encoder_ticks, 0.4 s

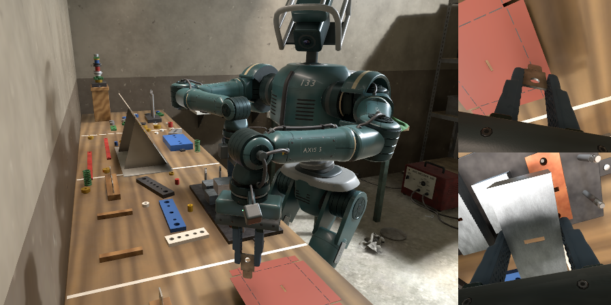R joints 89 9 -89 96 -91 91 -69, 395 41 972, 0 0 -100, 41 91 0, 53. L joints 84 34 -78 51 81 -94 53, 609 320 968, -1 0 -100, 59 -81 0, 25. Torso joints 408. Base. Camera 1000 716 1344, -62 -72 -30, -76 65 1
3060,2149,1030,3140,1011,3080,1265,53,3006,2431,1159,2626,2968,978,2646,25,408,0,0,2048

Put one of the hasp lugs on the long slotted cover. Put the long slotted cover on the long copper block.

3060,2152,1031,3143,1010,3079,1265,43,3007,2430,1159,2627,2967,976,2648,1,408,0,7,2088
